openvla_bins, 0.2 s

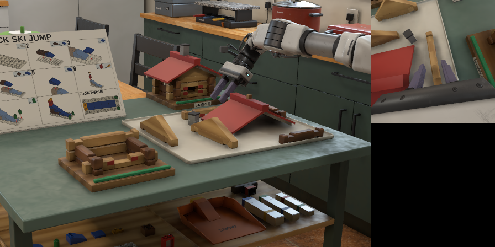R 107 -86 2000, -58 80 -11, -51 -26 82, 40. Base. Camera 545, 2 -96 -28

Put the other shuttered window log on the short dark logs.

128 130 129 128 129 127 93 128 128 128
